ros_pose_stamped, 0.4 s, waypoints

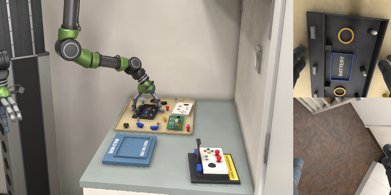R 309 -221 1003, 58 0 -82, 82 0 58, 126, tips 0 -75 146, 12 74 147, -12 74 147. L 193 519 854, 2 1 -100, 79 62 2, 121, tips 0 70 146, 12 -68 147, -12 -68 147. Base. Camera 1600 -653 1534, -73 61 -32, 64 77 0
right_pose: {position: {x: 0.3094, y: -0.2211, z: 1.0033}, orientation: {x: 0.675, y: 0.673, z: 0.213, w: 0.216}}
right_gripper: {position: 0.1261}
right_thumb: {thumb_x: 0.0000, thumb_y: -0.0749, thumb_z: 0.1456}
right_index: {index_x: 0.0115, index_y: 0.0737, index_z: 0.1467}
right_middle: {middle_x: -0.0115, middle_y: 0.0737, middle_z: 0.1467}
left_pose: {position: {x: 0.1935, y: 0.5188, z: 0.8540}, orientation: {x: 0.439, y: 0.899, z: 0.010, w: 0.004}}
left_gripper: {position: 0.1212}
left_thumb: {thumb_x: 0.0000, thumb_y: 0.0699, thumb_z: 0.1457}
left_index: {index_x: 0.0115, index_y: -0.0685, index_z: 0.1469}
left_middle: {middle_x: -0.0115, middle_y: -0.0685, middle_z: 0.1469}
base: {forward: 0.0000, left: 0.0000, turn_left: 0.000}

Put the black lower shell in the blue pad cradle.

right_pose: {position: {x: 0.3093, y: -0.2211, z: 1.0035}, orientation: {x: 0.675, y: 0.673, z: 0.213, w: 0.216}}
right_index: {index_x: 0.0115, index_y: 0.0736, index_z: 0.1468}
right_middle: {middle_x: -0.0115, middle_y: 0.0736, middle_z: 0.1468}
left_pose: {position: {x: 0.1938, y: 0.5190, z: 0.8537}, orientation: {x: 0.439, y: 0.899, z: 0.010, w: 0.004}}
left_gripper: {position: 0.1000}
left_thumb: {thumb_x: 0.0000, thumb_y: 0.0514, thumb_z: 0.1488}
left_index: {index_x: 0.0115, index_y: -0.0550, index_z: 0.1490}
left_middle: {middle_x: -0.0115, middle_y: -0.0550, middle_z: 0.1490}
